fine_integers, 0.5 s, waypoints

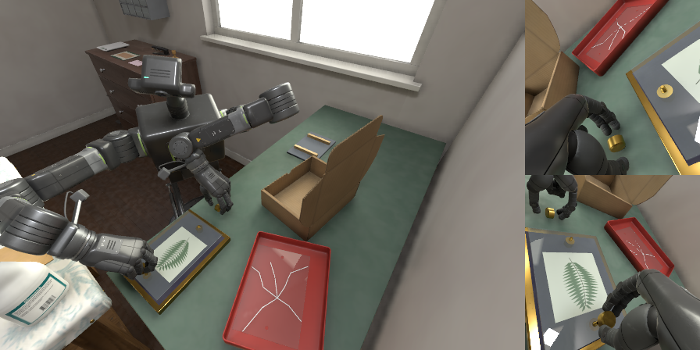R 569 -199 60, 0 0 -100, 28 96 0, 17, tips 15 30 124, 23 61 126, 6 62 125, -10 43 56, -22 41 51. L 413 25 1, 0 0 -100, -83 -56 0, 38, tips 15 -20 124, 24 -73 125, 6 -73 125, -10 -40 66, -21 -39 60. Base. Camera 934 -32 605, -67 28 -68, 40 92 -1
56947,-19938,6048,-4429,-31091,-55,1698,1500,2952,12431,2331,6124,12554,624,6178,12547,-1028,4258,5580,-2166,4144,5101,41323,2493,114,-27722,14777,-15,3807,1482,-2014,12434,2390,-7342,12537,642,-7300,12507,-990,-4048,6621,-2146,-3934,5970,0,0,0

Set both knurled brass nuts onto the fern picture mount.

56973,-19928,6029,-4430,-31088,-56,296,1618,4372,12023,2217,5438,12351,600,5425,12217,-1065,4211,5605,-2123,4139,5134,42686,3632,321,-27721,14779,-8,3725,1483,-2034,12436,2392,-7302,12538,639,-7320,12513,-991,-4047,6629,-2126,-3937,5981,1,-3,0
